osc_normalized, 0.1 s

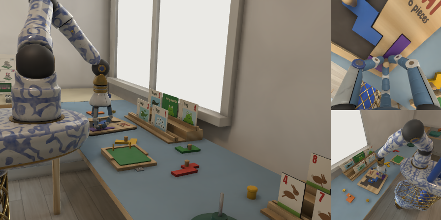R 362 234 771, 0 1 -100, 23 -97 -1, 14, tips 0 -14 145, 13 7 146, -14 8 146. Base. Camera -138 -970 1127, 56 80 -21, 82 -56 6

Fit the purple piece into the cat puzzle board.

[0.000, 0.000, 0.000, 0.000, 0.000, 0.000, 0.64, 0.000, -0.014, 0.004, 0.010, 0.010, 0.002, -0.011, 0.008, 0.004, 0.000, 0.000, 0.000]
